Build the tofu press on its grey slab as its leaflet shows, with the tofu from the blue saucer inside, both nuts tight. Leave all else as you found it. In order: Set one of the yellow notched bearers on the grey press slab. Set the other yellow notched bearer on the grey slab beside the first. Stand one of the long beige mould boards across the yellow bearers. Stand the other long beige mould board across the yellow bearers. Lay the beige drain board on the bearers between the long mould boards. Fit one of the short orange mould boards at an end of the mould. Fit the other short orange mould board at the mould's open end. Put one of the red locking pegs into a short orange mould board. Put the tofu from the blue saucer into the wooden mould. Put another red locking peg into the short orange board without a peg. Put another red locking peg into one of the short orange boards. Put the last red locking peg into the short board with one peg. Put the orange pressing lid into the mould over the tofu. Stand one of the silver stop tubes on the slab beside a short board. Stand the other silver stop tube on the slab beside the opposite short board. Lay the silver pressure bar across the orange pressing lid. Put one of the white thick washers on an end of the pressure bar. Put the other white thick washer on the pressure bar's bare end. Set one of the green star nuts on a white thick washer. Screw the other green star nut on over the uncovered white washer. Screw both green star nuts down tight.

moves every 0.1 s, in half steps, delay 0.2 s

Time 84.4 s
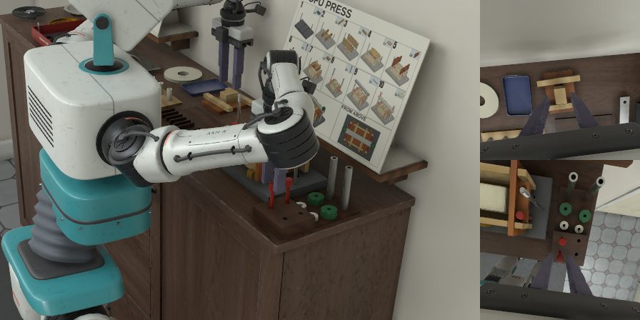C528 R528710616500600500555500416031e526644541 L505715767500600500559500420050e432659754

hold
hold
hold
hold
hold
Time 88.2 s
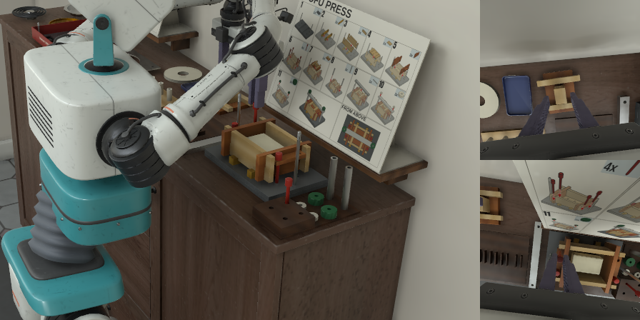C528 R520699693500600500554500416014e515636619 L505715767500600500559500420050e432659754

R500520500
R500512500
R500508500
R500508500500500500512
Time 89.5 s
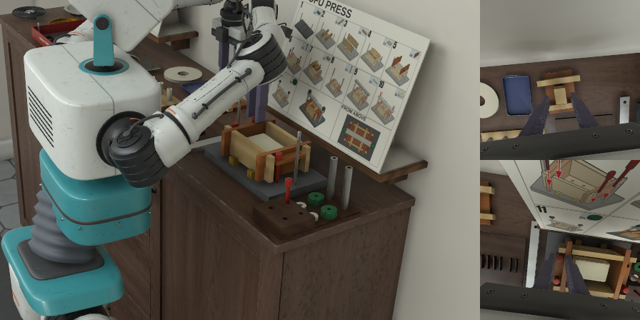C528 R520706693500600500554500416026e517640618 L505715767500600500559500420050e432659754

R517444420
R523468396
R524490387
R524502385e529488388
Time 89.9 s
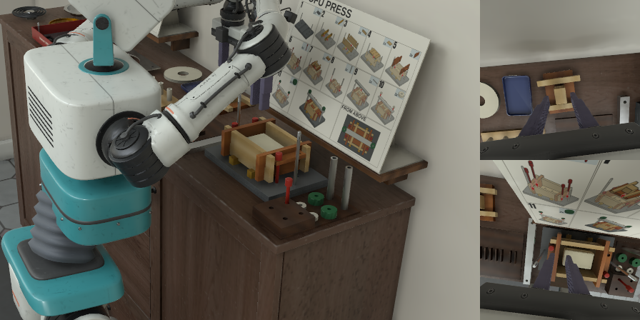C528 R523694683500600500555500416026e519632608 L505715767500600500559500420050e432659754

R523512383e523496388
R523518383e517508389
R525524383e511518391
R526526385e505524393
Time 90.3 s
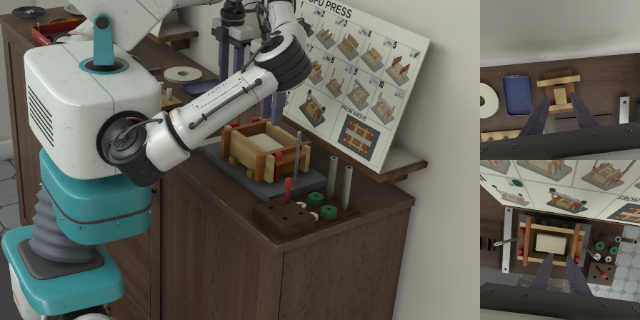C528 R528693659501600501555500416031e526630583 L505715767500600500559500420050e432659754

R523530390e500530396
R521530397e494534406
R517524420e493528429
R511516449
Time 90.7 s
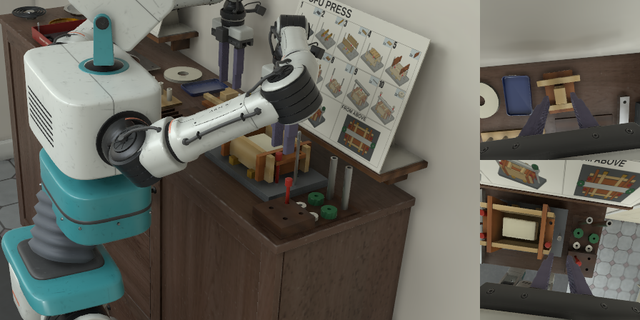C528 R534699634500600501555501416031e528635559 L505715767500600500559500420050e432659754

R506508476
hold
hold
hold
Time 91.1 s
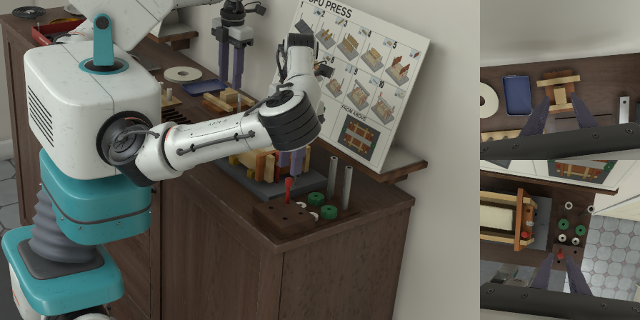C528 R536703622500600500555500416031e526640547 L505715766500600500559500420050e432659754

R500512500
R500526500
R500532500
R500528500
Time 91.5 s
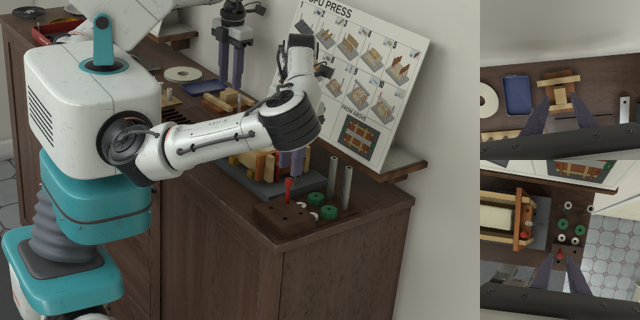C528 R536704622500600500555500416031e527640547 L505715767500600500559500420050e432659754

R498518501
hold
hold
R502500499500500500469
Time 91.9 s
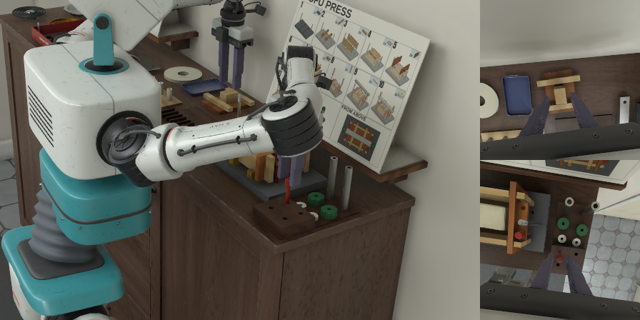C528 R536709622500600500555500416031e528642547 L505715767500600500559500420050e432659754

hold
R500500500
hold
hold
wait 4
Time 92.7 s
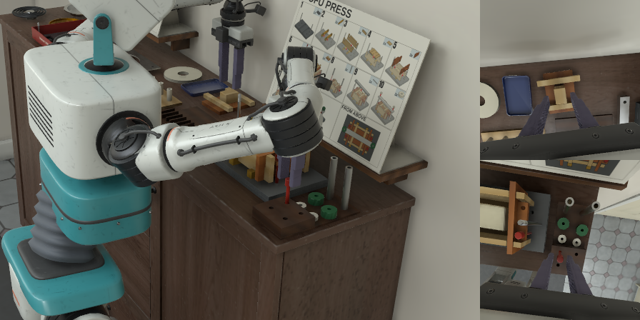C528 R536710622500600500554500416026e528642547 L505715767500600500559500420050e432659754

hold
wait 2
R500466500
R501430502e487470506
R504402513e485456521
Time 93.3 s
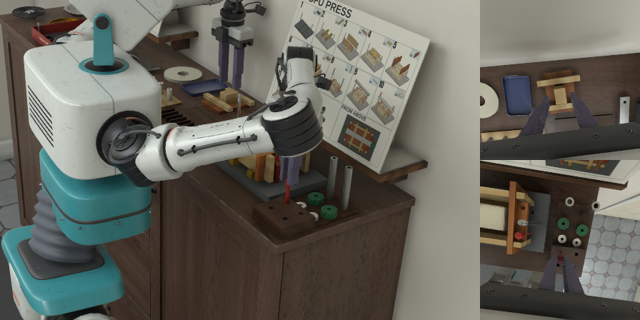C528 R536709621500600500554500416014e528642547 L505715767500600500559500420050e432659754

R506388529e489452541
R512390551e491450565
R517398568
R522414585
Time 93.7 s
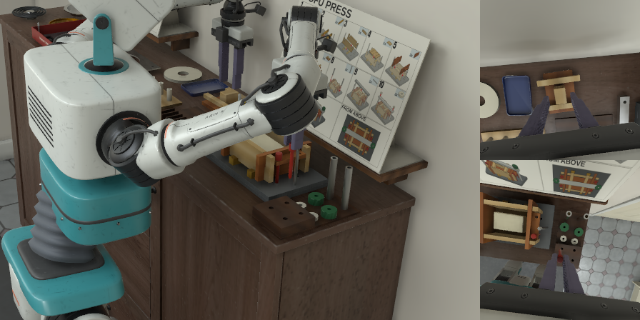C528 R537687626500600500554500416014e525634551 L505715766500600500559500420050e432659754

R525438597
R526490601
R524540593
R519576559e512522544
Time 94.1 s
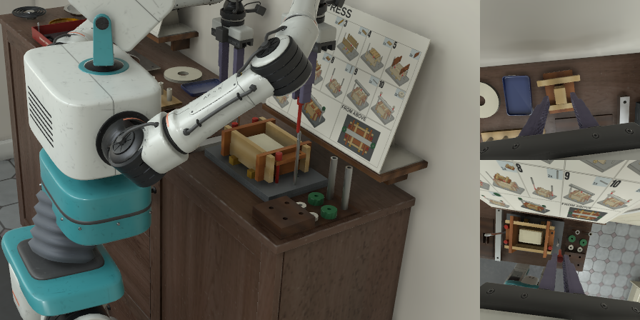C528 R542671645499600499555500416014e524626573 L505715767500600500559500420050e432659754

R509586526
R504566507
R502536501
R501516502
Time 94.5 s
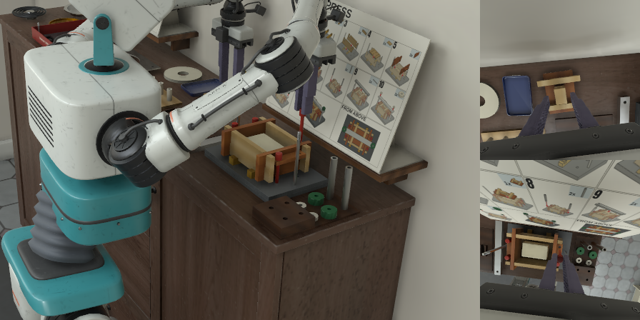C528 R545686656500600499555499416014e526630585 L505715767500600500559500420050e432659754

hold
R500500500
hold
L500504500
R500504500 L499518498
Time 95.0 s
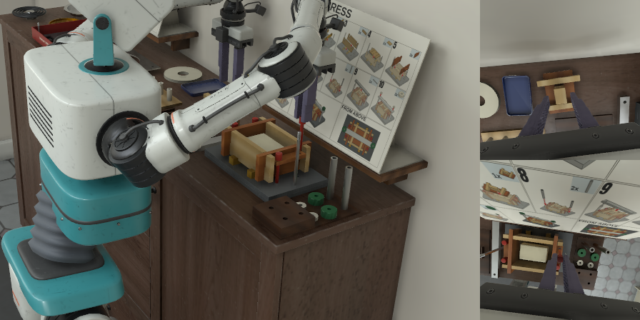C528 R545689656500600500555500416014e527632584 L505715767500600500559500420050e432659754

R500510500 L499536496
R499512498 L499544498
R499512498 L500542500502500499460
R500510500 L500526500502500499460
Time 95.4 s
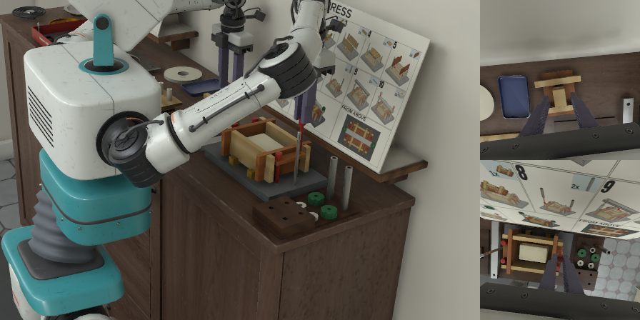C528 R545690656500600500554500416014e527632584 L505720766500600500559500420050e432661754

R500512500 L500510500500500500460
R500518500
R500526500 L500500500500500500460
R500540500 L500500500500500500470
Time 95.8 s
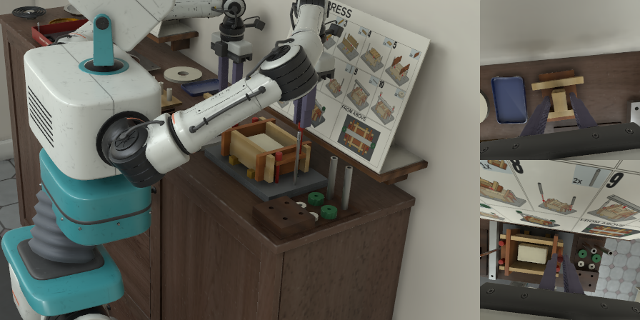C528 R545692656500600500554500416014e528633583 L505725766500600500559500420036e431663755

R499550498
R500546500e507512494
R500532500
R500520500
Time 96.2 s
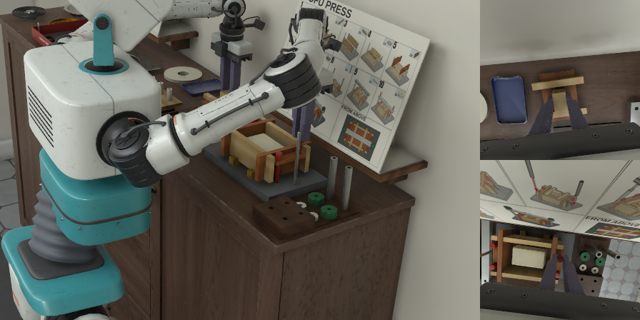C528 R545702656500600499554500416014e530636582 L505725766500600500559500420029e431663755

R500514500
R500510500
R500506500500500500512
R500504500
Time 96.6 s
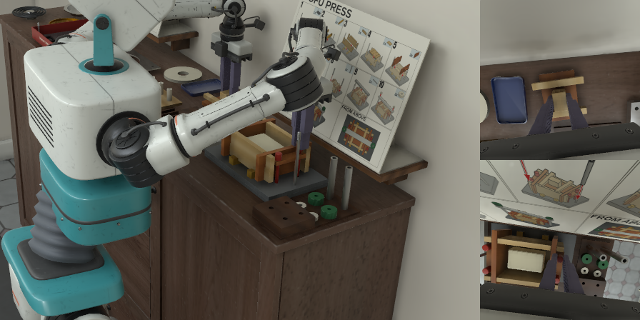C528 R545706656500600500555500416014e531638582 L505725766500600500559500420029e431663755

hold
hold
hold
hold
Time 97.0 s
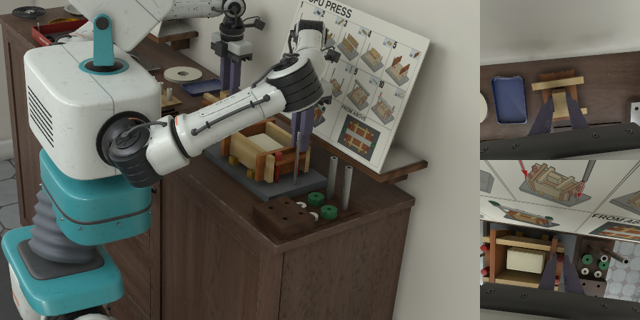C528 R545707656500600500554500416025e531638582 L505725766500600500559500420029e431663755

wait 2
R500488500 L500490500
R503474495500500500506 L499474498
R520460474503500495500 L499440488500492500500
R540456449504500493500 L496412472500480500500
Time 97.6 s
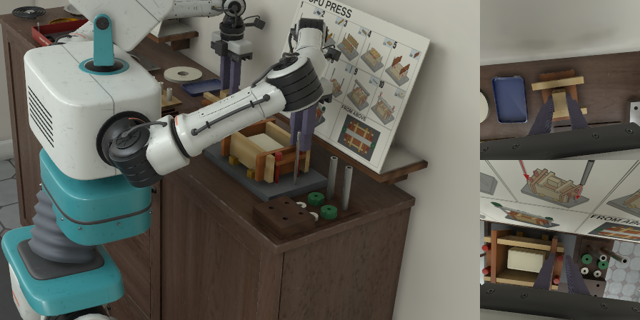C528 R545705656500600500554500416026e531638582 L505724766500600500559500420029e431663755

R554468427506500492500e496492426 L497402445500472500500
R563484414506500490500e495502416 L495406424500468500500
R567496413506500490500e495514414 L497418409500464500500
R562502418506500490500e495520423 L501428398498460501500e513454480
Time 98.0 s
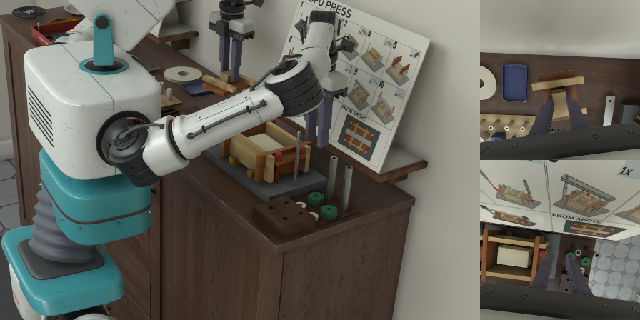C528 R554697644505600504554500416032e530636572 L505705758500600501572500430029e431656753

R549504437504500491500e494516441 L505440391498458501500e517442472
R530504460502500493500e494510464 L507448386498458501500e524444468
R514502484 L511456383498456501500e533456464
L517464381498454501500e541462460
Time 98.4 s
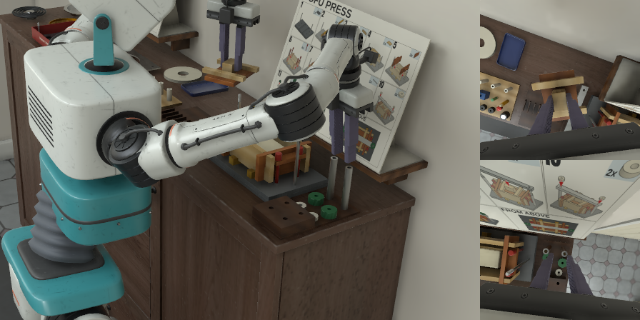C528 R566698628512599508555500416032e529639555 L505690735500600501589500455029e434646749

R502500499 L523472381498454501500e547464452
L527478380498452499500e549464447
L533488381499450498500e554468439
L537496382499450498500e556474432
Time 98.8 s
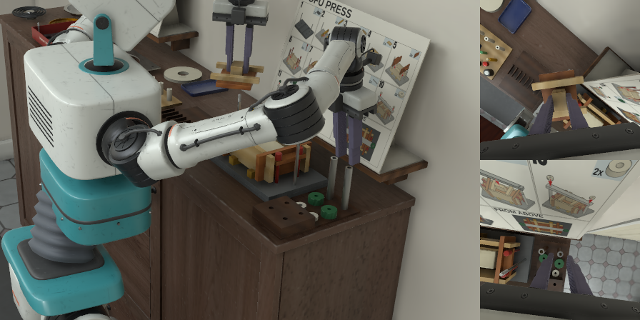C528 R568698627513599508554500416032e529640553 L509683709500600501599500488029e442637740

L544512384498448501500e558482426
L548526391498446499500
L546550406499448498500
L542570426499454498500
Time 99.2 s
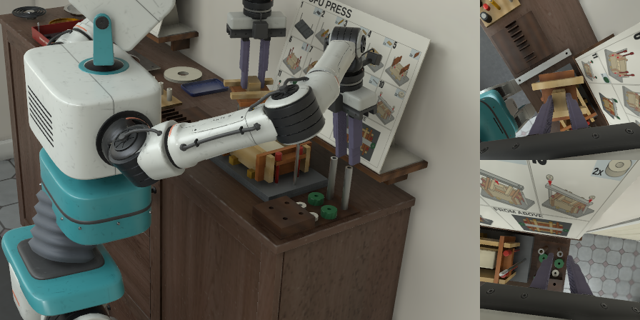C528 R567698627513599508554499416032e529639553 L518684684499600501596501526029e455631725

L529566456499468498500
L514552484499482498500
R498500501 L504528499
hold
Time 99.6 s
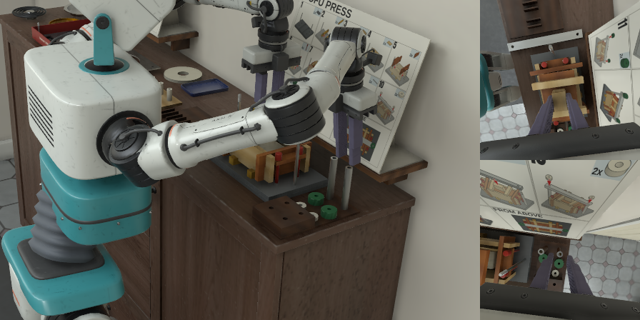C528 R568698627513599508554499416032e529639553 L526697670500600501585500553029e465634713

L500500500
hold
R500502500
R502512501 L501504502
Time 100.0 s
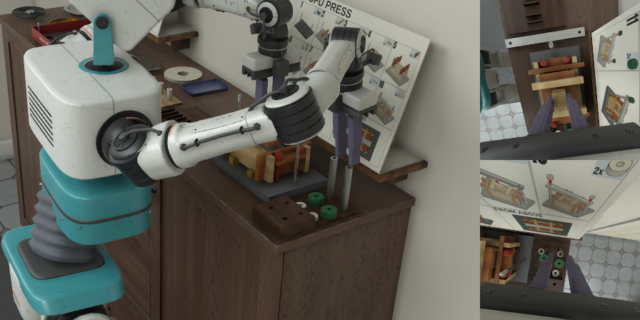C528 R567698627513599508554499416032e529639553 L526699670500600500584500554029e466635714

R502526501 L501510502
R505538503 L501512502
R507542504502500499500 L501510502
R505540503 L501510502
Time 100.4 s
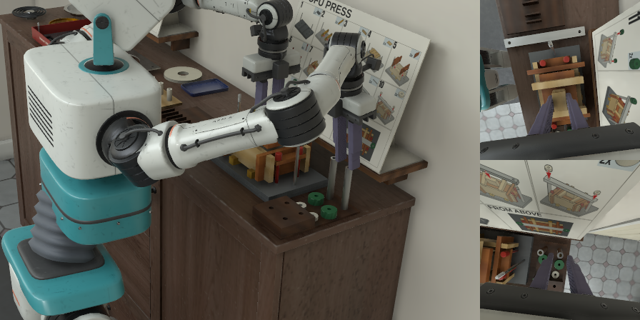C528 R568702627513599508555499416032e529641553 L526701670500600501584500554029e466635714

R505532503500500500468 L500510500
R502518501 L500510500
L500510500
L498508499
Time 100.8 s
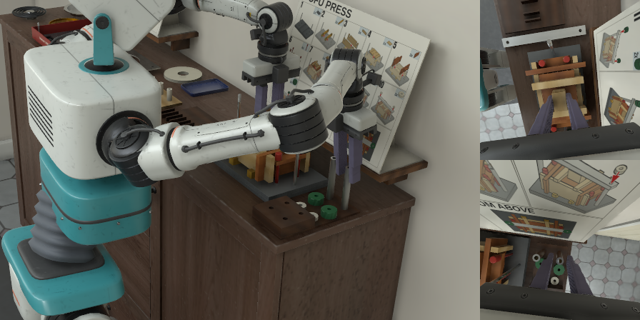C528 R569710628513599508554500416032e531644553 L526703670500600501584500554029e466636715

L498506499500500500515
L500504500
hold
L500504500500500500500
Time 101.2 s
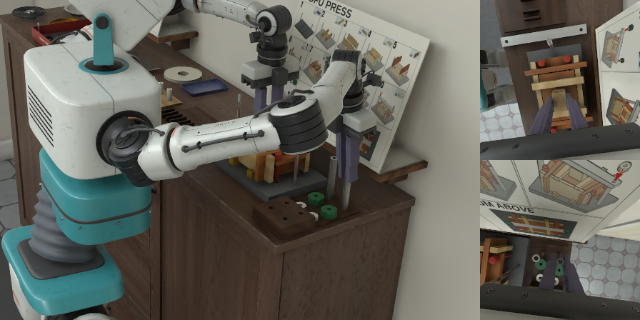C528 R569710628513599508554500416015e531644553 L526704670500600500584500554029e466637715

hold
hold
hold
hold
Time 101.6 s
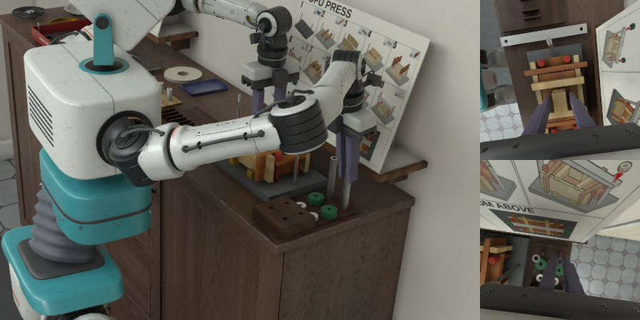C528 R569710628513599508554500416015e531644553 L526705670500600500584500554044e466637716

R500466500 L500468500
R492432502 L495438505
R457418510e483460505 L473432530
R419426521e478456504 L450442560e447468548
R398438535e479458512 L435458579e432476567
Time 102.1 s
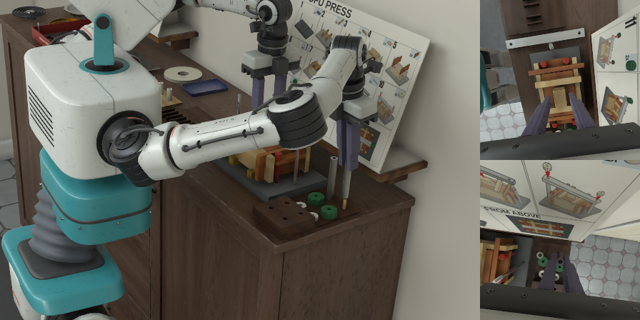C528 R567700628513599508554500416015e530642554 L525697671500600500584500554044e465635715

R391452547e482458526 L426474585e425490575
R391460557e484458540 L425486588e422500576
R396462565e484456554 L425490589e418506571
R401464576e482456569 L423494590e416514565
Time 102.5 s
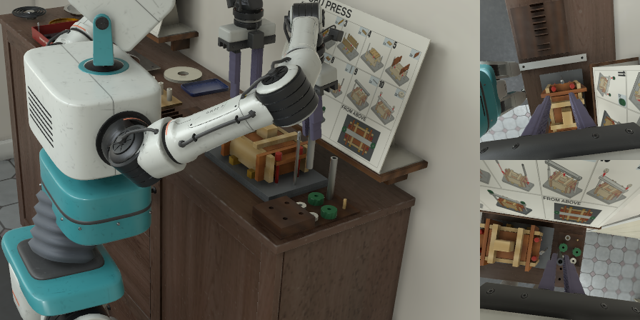C528 R545688636514599508554499416015e525632556 L511688688501600500584499554044e451630728

R410464586e477458581 L423494590e415520559
R418466594e474462592 L423498590e413526553
R429468601e470470600 L423500590e412530548
R441470610e464478610 L424500592e411534539
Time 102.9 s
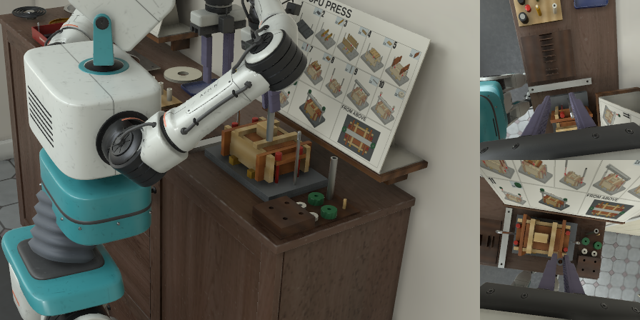C528 R524679653513599507554499416015e521623571 L494687708501600500584499554044e432633743

R453472615e459490613 L425502589e414538533
R467474619e454502617 L427502587e418540525
R479478616e451512615 L431502582
R492484591e457518591 L447502563
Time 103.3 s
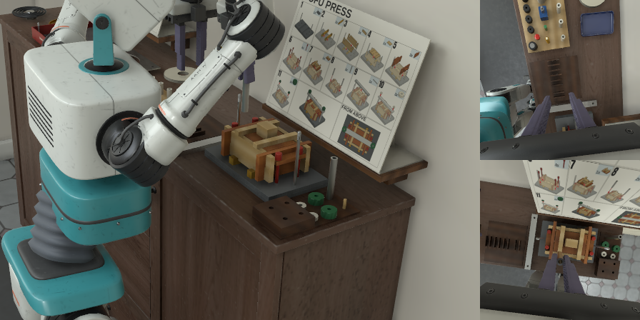C528 R512673677512599507554499416015e513618595 L477687727501600500584499554044e412641752

R503490562 L466502541
R508494529 L485500519
hold
R502500499
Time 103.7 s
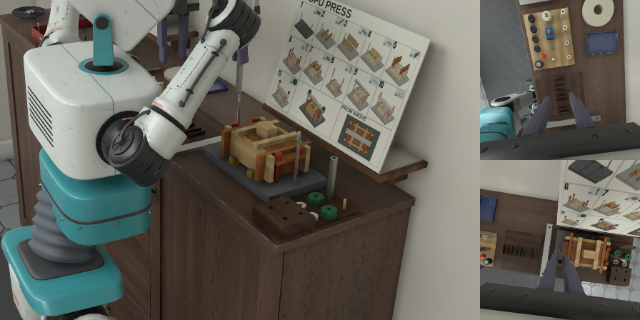C528 R510670695512599507554499416015e503621616 L467688739501600500584500554044e399648755

hold
hold
R502504499
R502510499
R502512499
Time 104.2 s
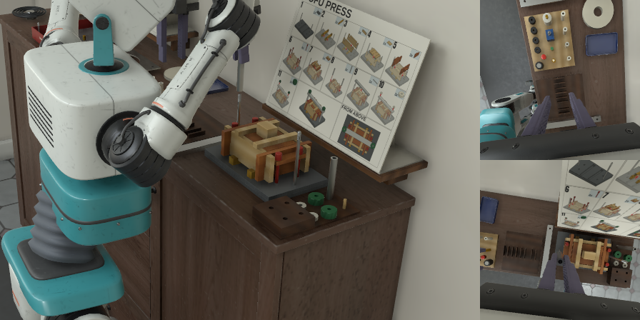C528 R510670695513599508555500416015e503621617 L467687739500600500584500554044e399648755

R500512500
R500510500
R500512500
R500526500
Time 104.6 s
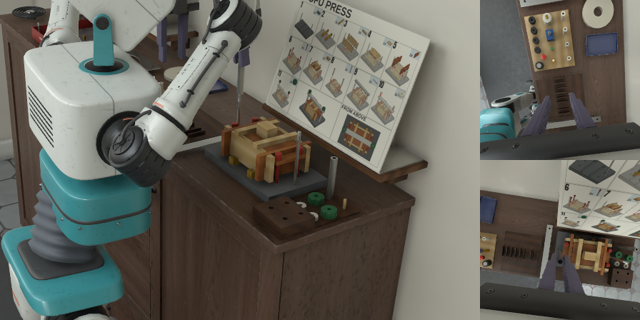C528 R510672695513599508555500416015e504622616 L467687739500600500584500554044e399648755

R500542500
R500566500
R500588500
R500598500e524522497
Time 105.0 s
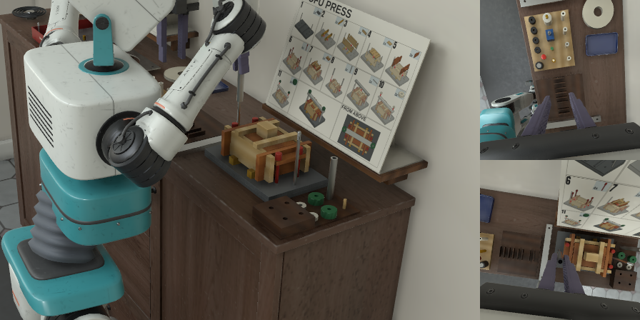C528 R510678695513599508555500416015e506623615 L467687739500600500584500554044e399648755

R500594500e521520500
R500574500e518520503
R499554498e511516503
R500530500
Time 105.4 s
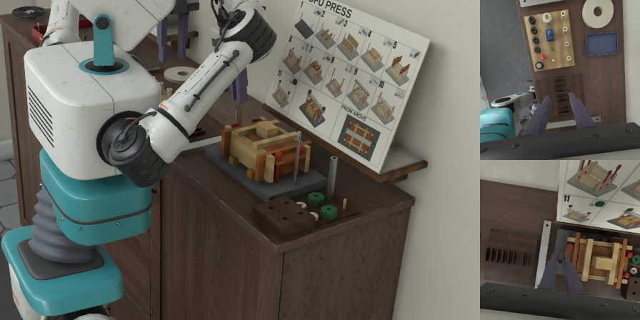C528 R510698695513599508555500416015e511628615 L467687739500600500584500554044e399648755

R500514500500500500512
L500500500
hold
hold
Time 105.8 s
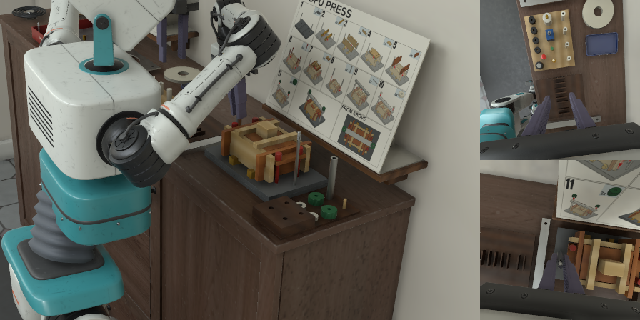C528 R510706695513599508554500416015e513631616 L467687739500600500584500554044e399648755

R500498500 L500502500500502500500
R500480500 L504506493500516500500
R500458500 L514514482500532500494
R500426500 L530536460500556500500
